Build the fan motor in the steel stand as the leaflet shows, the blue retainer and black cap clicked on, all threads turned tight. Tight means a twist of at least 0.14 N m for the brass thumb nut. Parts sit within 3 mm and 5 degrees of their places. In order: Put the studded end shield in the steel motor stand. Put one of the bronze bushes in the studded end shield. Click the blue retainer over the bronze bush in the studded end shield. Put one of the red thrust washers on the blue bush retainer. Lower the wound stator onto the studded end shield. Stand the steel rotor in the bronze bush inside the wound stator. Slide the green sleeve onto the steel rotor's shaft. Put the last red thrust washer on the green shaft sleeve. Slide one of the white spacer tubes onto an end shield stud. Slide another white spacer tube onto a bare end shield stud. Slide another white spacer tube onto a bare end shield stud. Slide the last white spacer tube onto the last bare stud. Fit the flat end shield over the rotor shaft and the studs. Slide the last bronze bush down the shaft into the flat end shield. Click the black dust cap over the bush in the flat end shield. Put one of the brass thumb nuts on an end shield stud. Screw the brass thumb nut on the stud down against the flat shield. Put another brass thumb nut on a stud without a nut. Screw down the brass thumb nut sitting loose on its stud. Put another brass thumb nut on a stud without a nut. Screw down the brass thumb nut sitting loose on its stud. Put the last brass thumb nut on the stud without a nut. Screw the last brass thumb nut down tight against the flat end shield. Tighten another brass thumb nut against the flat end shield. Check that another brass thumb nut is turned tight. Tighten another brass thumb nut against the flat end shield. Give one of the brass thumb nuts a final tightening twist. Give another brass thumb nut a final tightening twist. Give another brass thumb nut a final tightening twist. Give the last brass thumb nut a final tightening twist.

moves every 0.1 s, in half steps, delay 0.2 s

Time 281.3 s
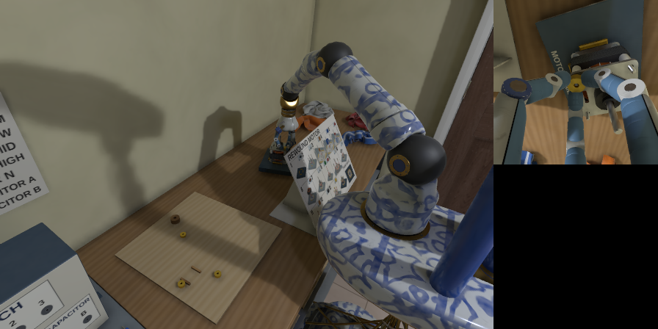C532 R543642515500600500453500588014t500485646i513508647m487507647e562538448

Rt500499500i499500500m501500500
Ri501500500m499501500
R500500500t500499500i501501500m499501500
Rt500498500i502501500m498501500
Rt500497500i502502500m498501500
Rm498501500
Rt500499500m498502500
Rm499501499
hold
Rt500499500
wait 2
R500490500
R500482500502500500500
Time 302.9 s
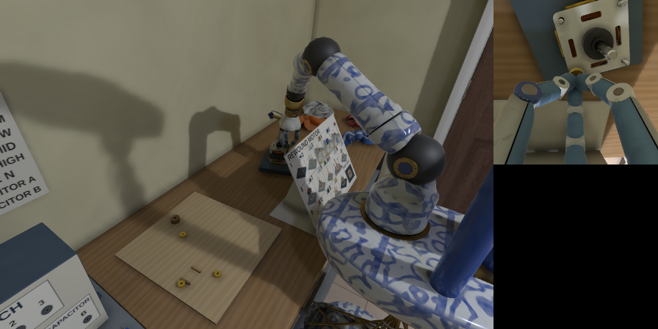C532 R544639514494599512582498558000t500492647i506504647m493503647e549534437

R500500500508388485500
R500498500508388485500
R500500500505388487500
R502500500505390487500
R502500500508388485500
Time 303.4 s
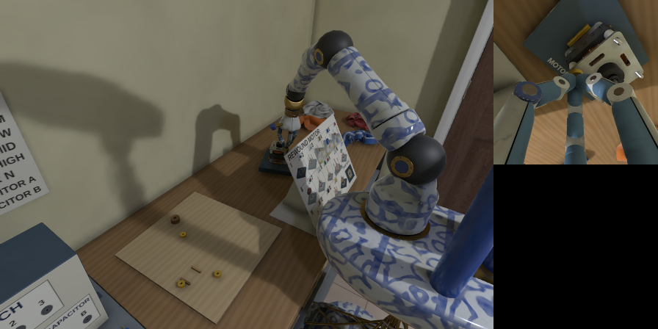C532 R543639515494599512486487598000t500492647i506504647m493503647e558531440

R500500498508388485500
R500500500506388485500
R500500500506388485500
R500500500507388487500
R500500500507390487500
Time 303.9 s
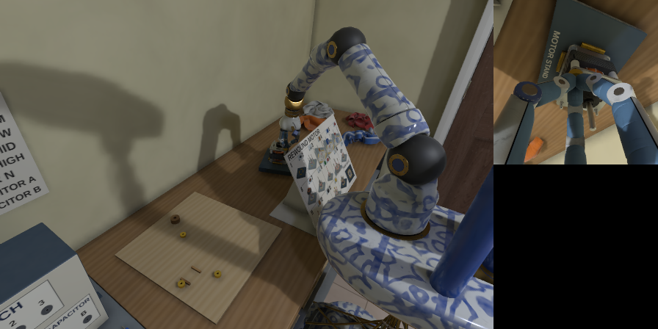C532 R544639515494599512406490532000t500492647i506504647m493503647e567529444

R500500500506388485500
R500500500506388485500
R500500500507388487500
R500500500507390487500e525502508
R500500500508388485500
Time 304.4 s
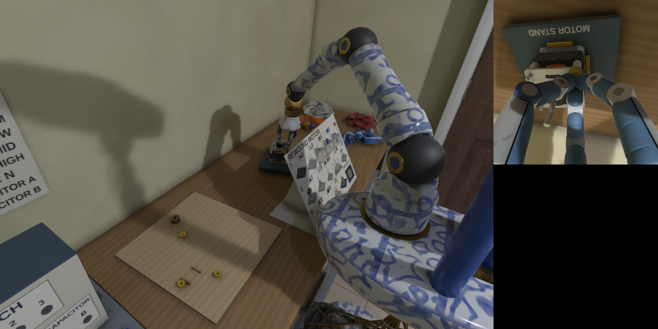C532 R544639515494599512428504431000t500492647i506504647m493503647e576529447

R498502500507396487500
R502510499504438493500
R502518499500486498500
R498516500497544505500
R498514500493592511500t500504498
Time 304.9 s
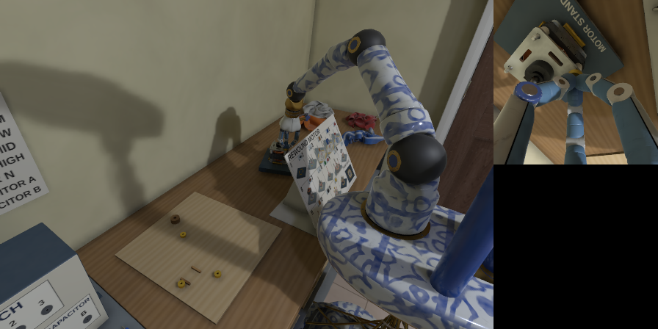C532 R544640515493599512501512401000t500492647i505504647m493503647e582531450

R500514500492612515500
R500514502492616515500
R500514500492614515500t500506497i492497497m508496496
R500514500492614515500t500506497i492496496
R500514500490616514500t500506497
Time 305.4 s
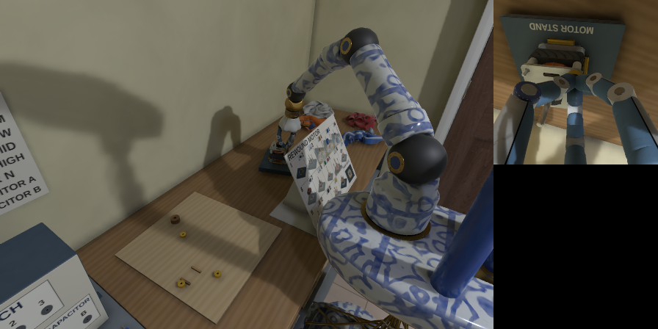C532 R544640515493599512423503436000t500493647i505504646m493503647e576530448

R500514500490616514500i492495496
R500514500492614515500t500506497
R500514500492614515500t500505497i492495496
R500514500490614514500t500506498i492494496m509496496
R500514500490616514500
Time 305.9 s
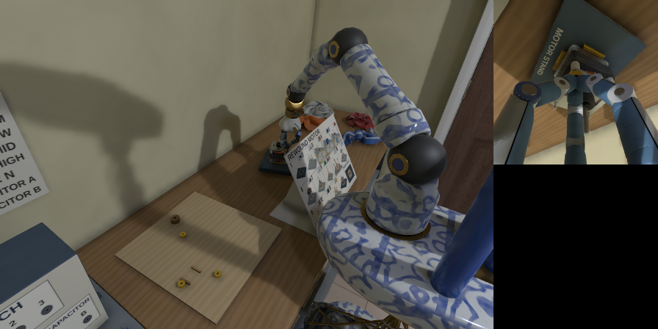C532 R544640515493599513408489538000t500494646i505504646m493503647e568529445

R500514498493616513500
R500514500493616513500e458516488
R500514500492616515500t500506497i491493495
R500514498492614515500
R500514498492614515500
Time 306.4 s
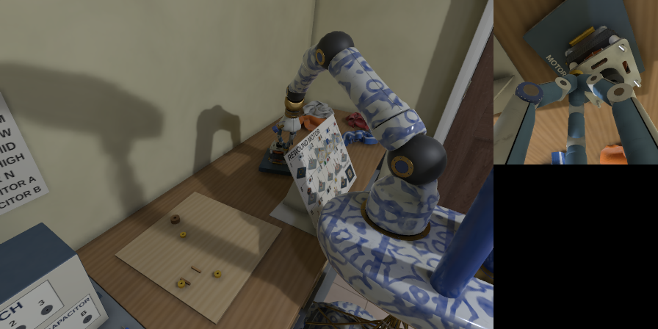C532 R544640515494599512494487599000t500494646i506505647m494505647e558531441

R499514498492614515500t500506498
R499514498492616515500m507494496
R499514498492616515500
R498514500492616515500
R500514500492614515500
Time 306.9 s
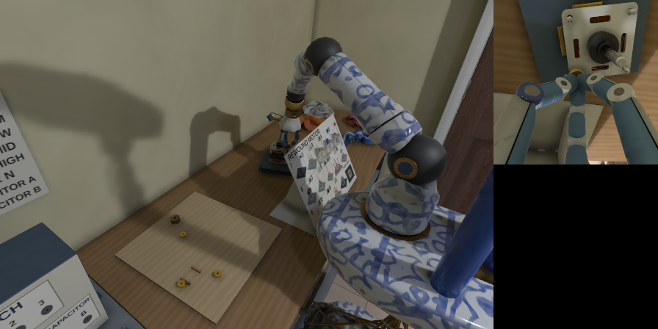C532 R544640515493599512586499552000t500495647i506505648m495505646e551534438

R500514498492614515500
R499514498490616514500
R498514500490616514500t500507496
R498514500493608513500e471530493
R498514500496566507500
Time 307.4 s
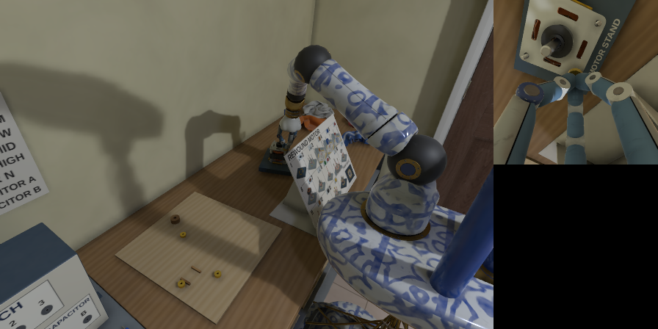C532 R544640515493599512590511458000t500493648i506503647m494503646e544539436

R498514500498524501500
hold
hold
R498504500
R498494500500494500500t500506498i493498498m505498498
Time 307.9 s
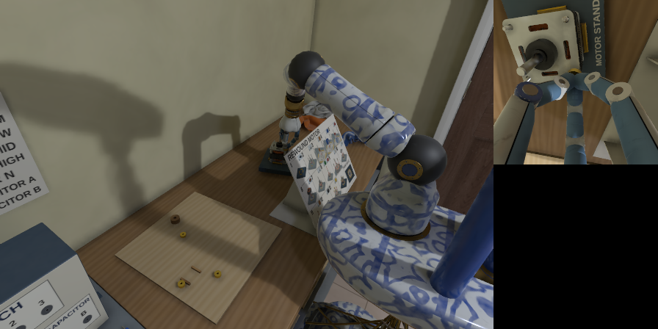C532 R544640515494599512558513419000t500492648i506502647m494502646e540542435

R498494500503454497500t500506497i494498497
R500496500506410491500t500505497
R501498502507392487500
R500498502508388485500m505497497
R498498500508388485500
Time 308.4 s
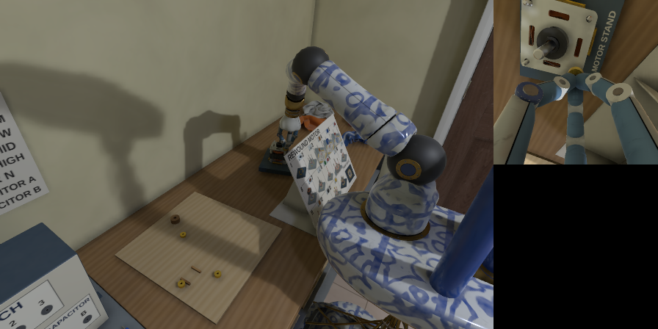C532 R544640514493599512583512445000t500493647i506504648m493504647e542539435

R500498500508388485500i494497497
R500500500505388487500e522488510
R500500500505388487500
R500500500507388487500t500504498
R502498500507390487500
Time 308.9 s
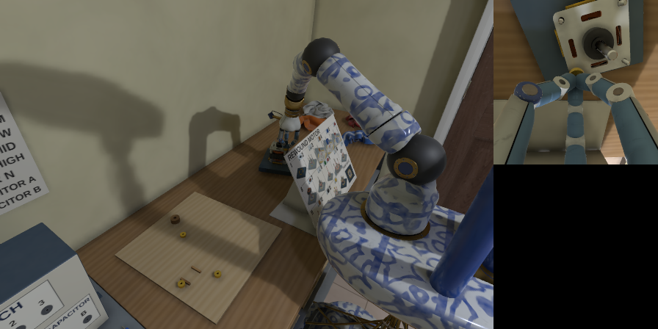C532 R544639515494599512581498558000t500493647i506504647m493504647e549534438

R500500500508388485500
R500500500508386485500
R500500500506388485500
R500500500506388485500
R500500500505388487500
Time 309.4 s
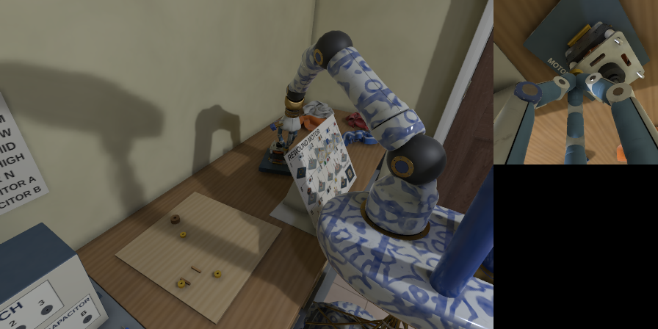C532 R544639514494599512486487598000t500492647i506504647m493503647e557531440

R500498500505388487500
R500498500507388487500
R500500500507390487500
R500500500508390485500
R500500500508388485500e523500508
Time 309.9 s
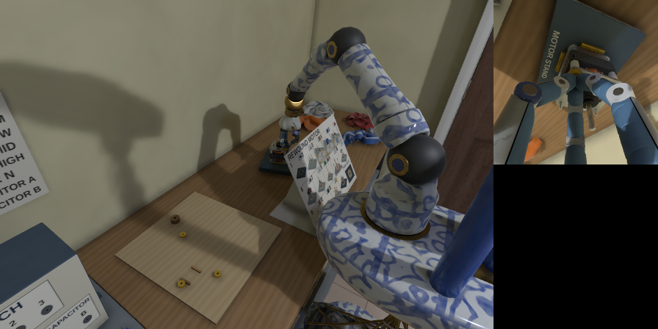C532 R544639515493599512406490532000t500492647i506504647m493503647e566529444

R500500500506388485500i494498497
R500500500506388485500m504497497
R500500500508388485500
R500500498507388487500
R500500498507388487500
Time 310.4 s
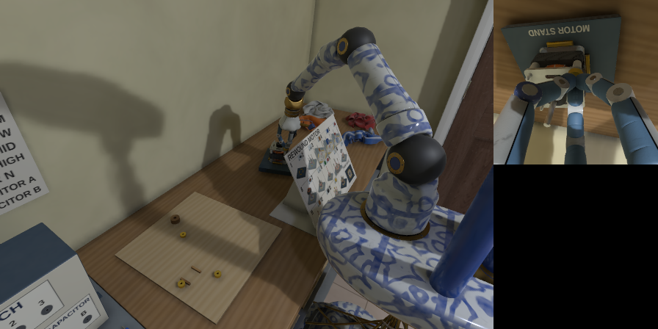C532 R544639515494599512428504431000t500492647i506504647m493504647e574529447

R500502500507396487500i495497497
R500512500504436491500
R500518500500488498500
R500516500496546507500
R500514502493592513500t500504498i495498498
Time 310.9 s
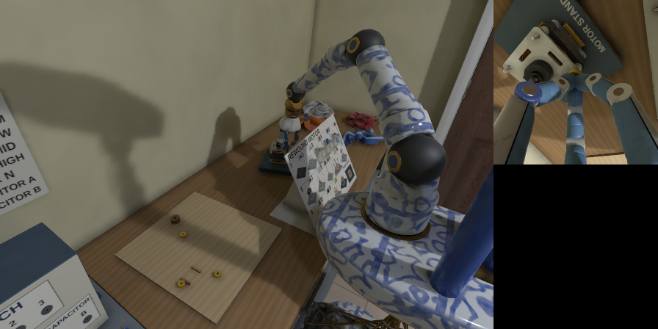C532 R544640514494599512502512401000t500492647i505504647m492503647e582531449

R498514501493610513500i496499498
R498514501493616513500t500505497i494497497m507497497
R500514502492616515500t500506497i492496496m508496496
R500514500492616515500i492495496
R500514498492616515500t500506497
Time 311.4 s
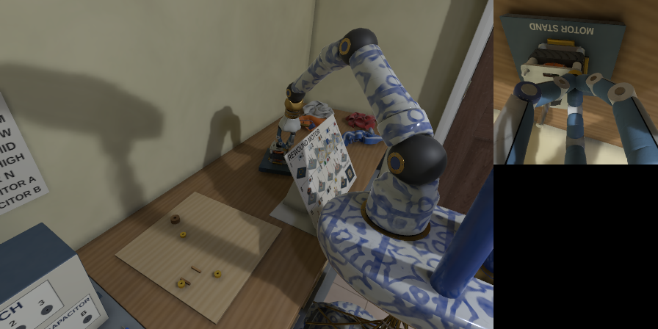C532 R544640515494599512423503436000t500493646i505504646m493503647e576530448

R500514498492616515500
R500514500490616514500t500506498m508495496e461508491
R500514500490614514500t500505498e461510491
R500514498492616515500t500506498i491493496m509495496e463510491
R500514498492614515500e465512490
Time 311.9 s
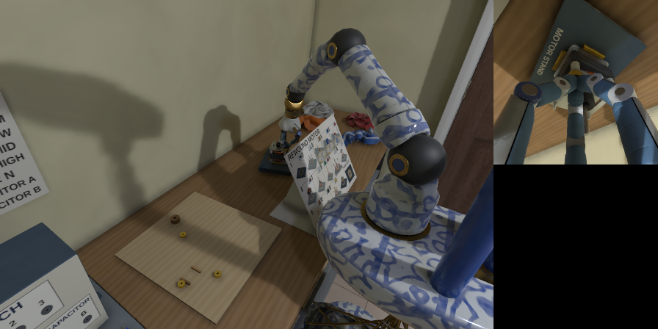C532 R544640515494599512404490528000t500494646i505505646m493504647e567530444

R500514498492616515500
R500514498492616515500
R500514498492616515500
R500516498490616514500
R500516498490616514500
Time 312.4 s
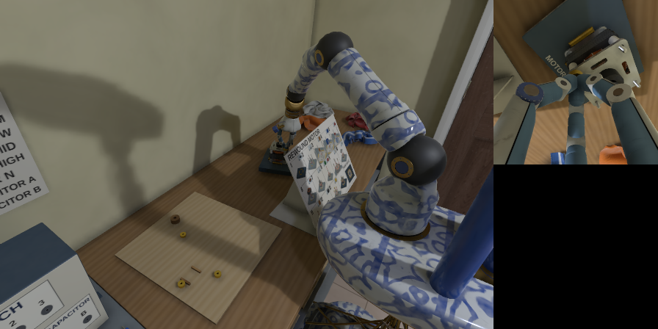C532 R544640515493599513493487599000t500495646i505505648m494505647e558531441

R500514498492614515500
R499516498492614515500
R499516498490616514500
R499514498490616514500
R499514498493614513500
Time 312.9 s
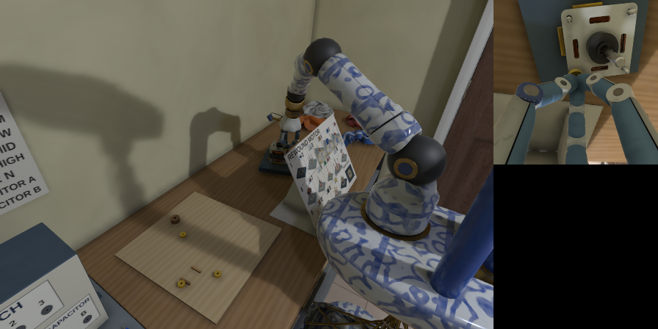C532 R544640515493599512586500552000t500494647i506504648m495505646e550535438

R499514498493614513500
R497514497492616515500
R497514497492614515500
R497516497492608515500t500508496e473528493
R498516500496566509500
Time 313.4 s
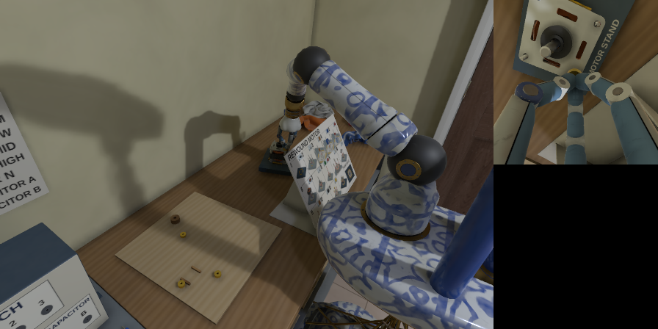C532 R544640515494599513585512449000t500493647i506502647m494503647e543539436

R496514499497524503500
hold
hold
R496504499t500506497i494498497m505498497
R498496500500494500500
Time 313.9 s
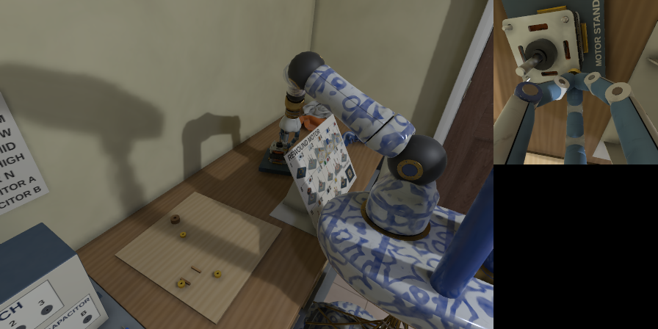C532 R544640515494599512558514419000t500492648i506502647m494502647e540542435

R498494500503456495500t500505497m505498497
R500494500504416491500
R500498502507398489500i494497497
R500498502507394487500
R500498500508394485500
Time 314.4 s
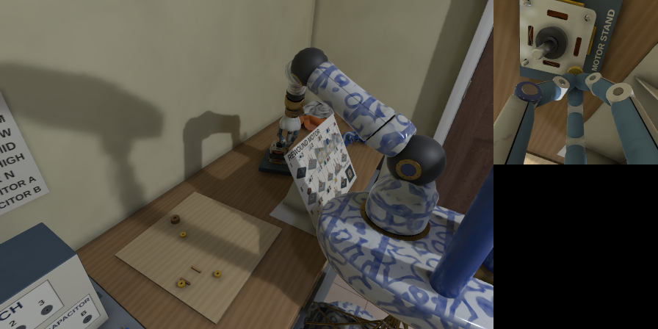C532 R544640514494599512587511452000t500492647i506503647m493503647e542540435

R500498500507394487500m505497497e519486507
R500500500505394487500
R500500500505392487500
R500500500507394487500t500504498
R500500500507392487500i494497497
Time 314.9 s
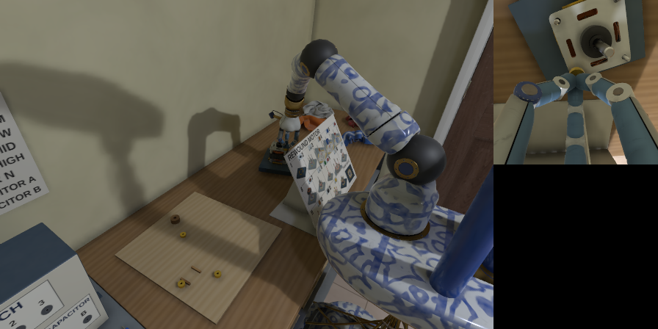C532 R544639514494599512586499551000t500492647i506504647m493503647e548535437

R500500502505394487500
R500500500505394487500
R500498500507392487500
R500498500507392487500
R500500500505394487500
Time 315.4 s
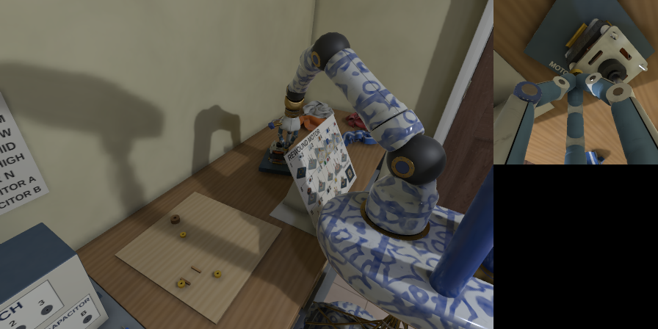C532 R543639515493599512500488599000t500492647i506504647m493503647e556532440

R500500500506394485500i494498497
R500500500507394487500
R500502500505402489500
R502514500504440493500
R500526500500488498500
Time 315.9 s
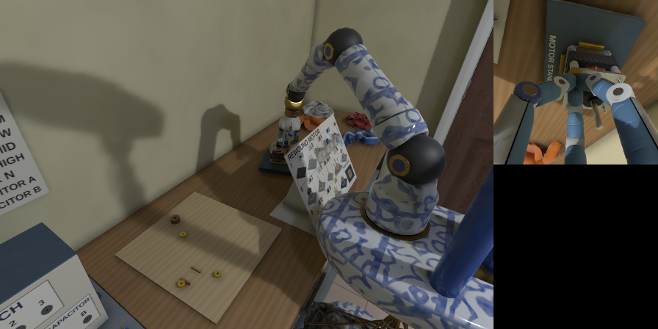C532 R544639514493599512414488550000t500492647i506504647m493503647e564529443

R500522498497544505500i495498497m505497497e477514501
R498522500493588511500t500506497i492495496m508496496
R498522500493604513500
R498522500492610515500
R498522500490610514500
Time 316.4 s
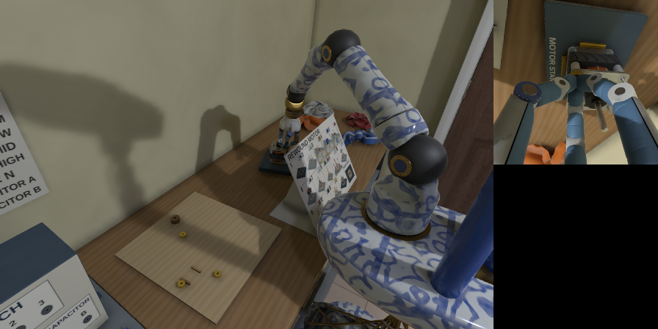C532 R544641515493599513430486570000t500494646i505504646m493504647e563530443

R498522500491612512500t500506498i491494496m508495496
R498522500493612513500
R498522500492608515500
R498522500492608515500
R498522500493612513500
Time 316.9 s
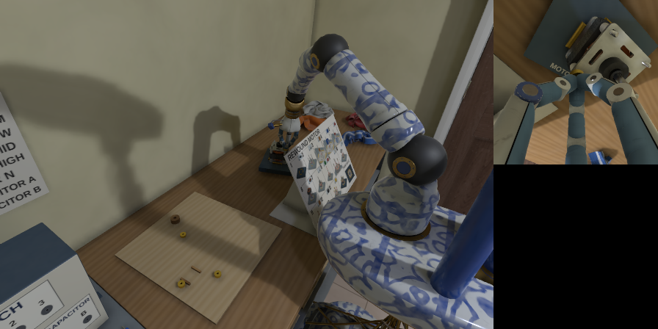C532 R544640514493599513526489596000t500494646i506504647m494505646e555533440

R498522500493610513500
R498522500492610515500
R498522500490610514500
R498522500490610514500
R499522498493610513500e466532494
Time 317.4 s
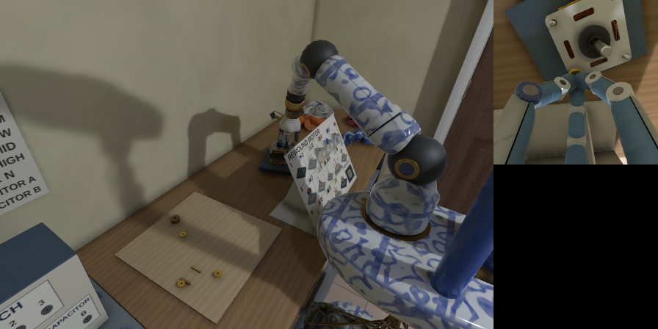C532 R544640515493599513596503527000t500493647i507502647m495505646e548536438

R499522498491612512500
R497522497490610514500i489497495
R497522497493602513500
R497522495494564507500t500509496
R497520495495524503500
